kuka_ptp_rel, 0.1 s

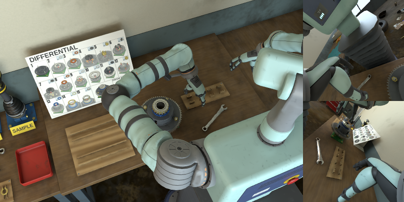R joints 46 81 -62 110 110 -42 -20, 421 -270 153, 0 1 -100, 50 87 1, 81, tips 13 -8 104, 18 86 105, 4 86 105. L joints 74 33 -70 96 141 -97 -51, 339 6 201, 3 0 -100, 89 45 3, 48, tips 13 2 103, 13 -80 105, 5 -36 62. Torso joints 329. Base. Camera -170 375 1180, 49 -18 -85, -37 -93 -1

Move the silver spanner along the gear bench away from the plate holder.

R: GRIP(80.1)
L: PTP_REL {A1 0.39, A2 0.64, A3 0.25, A4 1.95, A5 -2.97, A6 0.02, A7 -0.55}
